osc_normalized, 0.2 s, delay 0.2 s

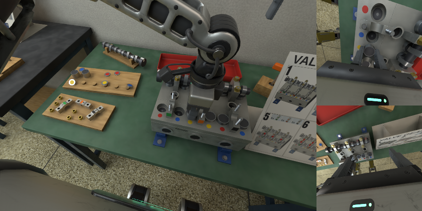R 468 -178 350, 0 0 -100, 0 -100 0, 110. L 360 -19 127, 0 1 -100, 100 0 0, 31. Base. Head 14 53. Camera 111 18 462, 58 15 -80, 25 -97 0

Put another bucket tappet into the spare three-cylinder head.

[0.000, 0.000, 0.000, 0.000, 0.000, 0.000, -1.00, 0.000, 0.000, -0.003, 0.000, 0.000, 0.000, 0.99, 0.000, 0.000, 0.000, 0.000, 0.000]
